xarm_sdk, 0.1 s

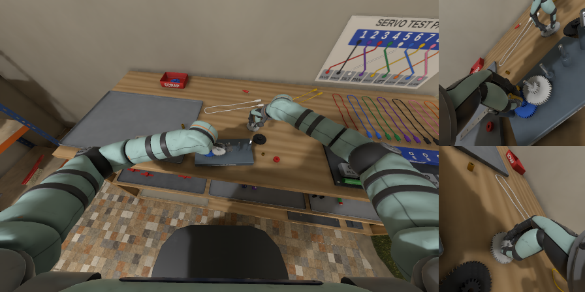R 631 -157 18, 0 0 -100, 89 46 0, 11, tips 13 25 104, 20 48 106, 5 50 105. L 471 46 66, 0 1 -100, -100 -4 0, 6, tips 12 -29 105, 20 -46 105, 6 -49 105. Base. Head 1 48. Camera 140 1 549, 56 1 -83, 1 -100 0
right.set_servo_cartesian([630.8, -156.8, 18.4, 179.9, -0.3, 117.6])
right.set_gripper_position(117)
right.move_thumb(12.7, 25.3, 104.4)
right.move_index(20.4, 48.0, 105.7)
right.move_middle(5.4, 49.9, 105.1)
left.set_servo_cartesian([470.8, 45.6, 66.4, 179.9, 0.4, -87.5])
left.set_gripper_position(64)
left.move_thumb(12.2, -28.8, 104.7)
left.move_index(19.7, -45.6, 105.0)
left.move_middle(5.7, -49.4, 105.1)
base.move(0.0, 0.0, 0.0)
head.move(0.8, 48.0)

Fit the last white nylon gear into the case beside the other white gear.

right.set_servo_cartesian([631.0, -156.8, 17.5, 180.1, -0.2, 117.5])
right.set_gripper_position(0)
right.move_thumb(13.8, 37.2, 100.6)
right.move_index(19.1, 42.4, 103.8)
right.move_middle(5.2, 45.5, 103.2)
left.set_servo_cartesian([470.9, 45.2, 61.8, 179.9, 0.3, -87.5])
left.set_gripper_position(0)
left.move_thumb(12.4, -36.3, 102.5)
left.move_index(19.1, -43.2, 104.6)
left.move_middle(5.1, -43.6, 102.3)
